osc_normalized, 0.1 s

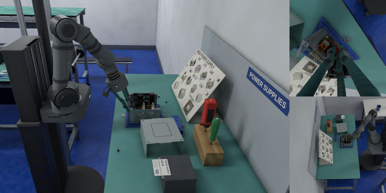R 391 -27 41, 39 1 -92, -92 0 -39, 16. Base. Camera 400 -1067 688, 5 87 -48, 100 -4 3

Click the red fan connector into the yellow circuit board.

[0.001, -0.003, -0.003, 0.000, 0.000, 0.000, 0.77, 0.000, 0.000, 0.000]
